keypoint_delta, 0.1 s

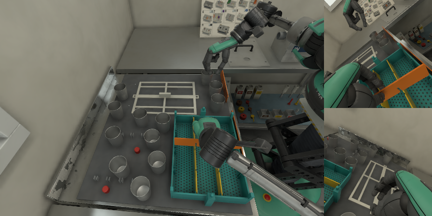R 184 425 570, -12 96 -25, -99 -9 12, 13, tips 15 33 124, 24 61 125, 6 61 125, -10 40 66, -21 39 59. L 122 496 292, 2 99 11, -9 12 -99, 0, tips 15 -39 124, 24 -52 125, 6 -53 125, -10 -43 56, -22 -41 51. Base. Camera 624, -5 74 67, 100 7 0

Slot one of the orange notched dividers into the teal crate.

R500500500504501500495500501t500500500i500500500m500501500r500500500l500500500 L496513504510500495509501495t502485494i497509496m500506497r500500500l501500501 B500500500
